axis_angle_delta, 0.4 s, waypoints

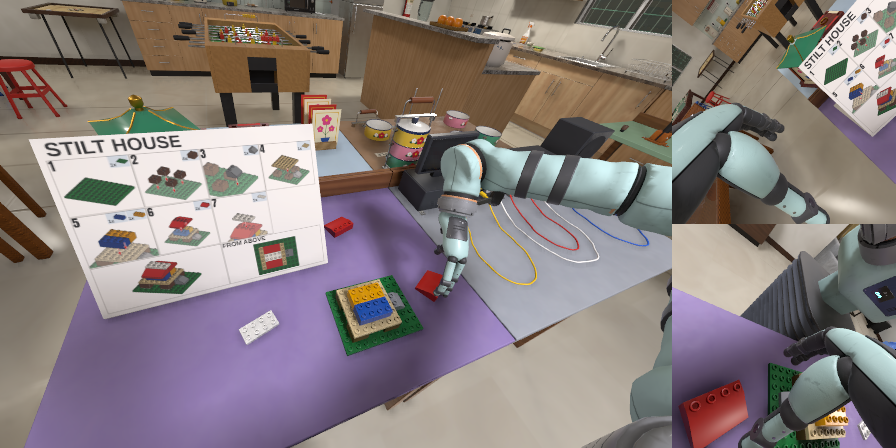R 405 -359 867, 0 1 -100, -85 53 0, 81, tips 12 -11 103, 18 89 104, 3 90 106. L 395 336 1154, 0 0 -100, -100 0 0, 81, tips 13 10 103, 18 -89 104, 3 -90 105. Base. Head -21 29. Camera 223 -33 1244, 65 -31 -69, -34 -93 10

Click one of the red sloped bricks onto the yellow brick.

right position: 0.3 -2.6 -2.7; rotation: -0.01 0.02 -1.00 24.4; thumb: 0.0 0.0 0.0; index: 0.0 0.0 0.0; middle: 0.0 0.0 0.0
left position: 0.0 0.1 0.0
base: 0.0 0.1 0.1
head: 0.1 0.0
